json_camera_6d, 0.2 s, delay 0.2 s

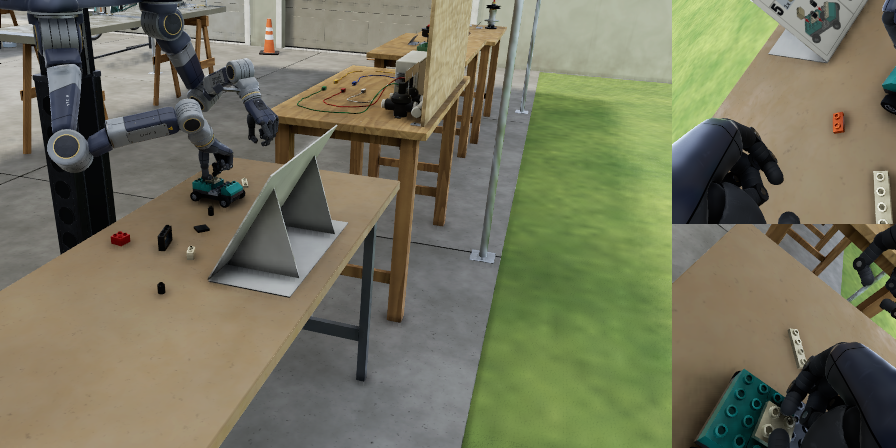R -348 -128 1814, -3 92 40, 41 -35 84, 4, tips 18 33 109, 18 60 109, 6 44 75, -10 40 66, -22 39 59. L -231 -238 1942, -3 92 40, -69 -31 65, 13, tips 17 -27 107, 17 -67 108, 6 -43 74, -10 -40 66, -21 -39 59. Base. Camera 684, 4 -92 -40
{"right": {"position": [-0.348, -0.128, 1.814], "rotation": [-0.913, -0.191, 0.360, 0.406, -0.352, 0.844], "gripper": 0.004, "thumb": [0.018, 0.033, 0.109], "index": [0.018, 0.060, 0.109], "middle": [0.006, 0.044, 0.075], "ring": [-0.010, 0.040, 0.066], "little": [-0.022, 0.039, 0.059]}, "left": {"position": [-0.231, -0.238, 1.942], "rotation": [-0.722, 0.255, -0.643, -0.691, -0.309, 0.654], "gripper": 0.013, "thumb": [0.017, -0.027, 0.107], "index": [0.017, -0.067, 0.108], "middle": [0.006, -0.043, 0.074], "ring": [-0.010, -0.040, 0.066], "little": [-0.021, -0.039, 0.059]}, "base": [0.000, 0.000, 0.000]}

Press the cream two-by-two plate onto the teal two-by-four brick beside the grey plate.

{"right": {"position": [-0.348, -0.128, 1.814], "rotation": [-0.913, -0.191, 0.360, 0.406, -0.352, 0.843], "gripper": 0.018, "thumb": [0.017, 0.021, 0.107], "index": [0.017, 0.072, 0.108], "middle": [0.006, 0.044, 0.075], "ring": [-0.010, 0.040, 0.067], "little": [-0.021, 0.039, 0.059]}, "left": {"position": [-0.231, -0.238, 1.942], "rotation": [-0.722, 0.255, -0.643, -0.691, -0.310, 0.654], "gripper": 0.013, "thumb": [0.017, -0.027, 0.107], "index": [0.017, -0.067, 0.108], "middle": [0.006, -0.044, 0.074], "ring": [-0.010, -0.040, 0.065], "little": [-0.021, -0.039, 0.060]}, "base": [0.000, 0.000, 0.000]}
